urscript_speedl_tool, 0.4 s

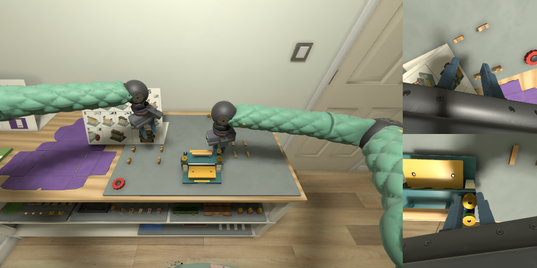R 79 542 434, 0 100 0, 97 0 26, 24. L -238 501 507, 0 100 0, -61 0 -79, 39. Base. Camera 670, 0 71 71, 100 0 0

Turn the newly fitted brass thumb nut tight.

speedl(in_tool([0.000, 0.001, 0.001, 0.01, 0.00, 2.09]), a=5) # right
rq_move(231) # right
speedl(in_tool([0.000, 0.000, 0.000, 0.00, 0.00, 0.00]), a=5) # left
rq_move(164) # left
set_base([0.000, 0.000, 0.000])
